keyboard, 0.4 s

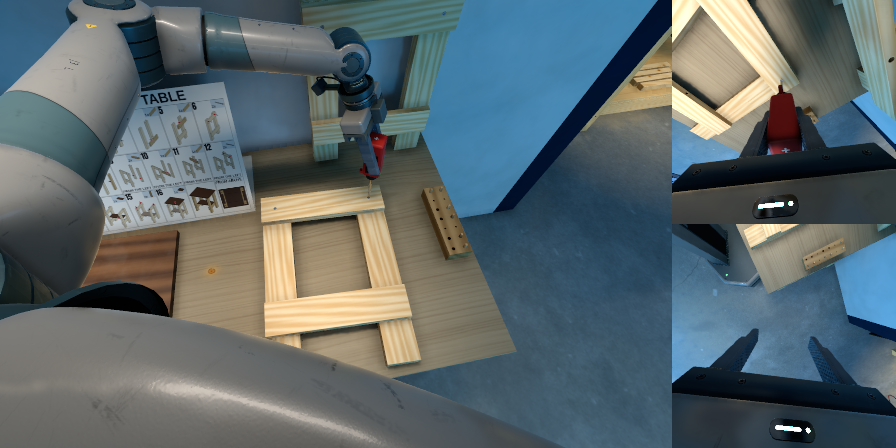R 513 266 193, -1 100 0, 37 0 93, 94. L 93 592 510, 29 95 -10, 32 0 95, 42. Base. Head 19 60. Camera 792, 0 87 50, 100 0 0

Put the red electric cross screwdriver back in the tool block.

R> r1 s1 L> r24 s1 x10
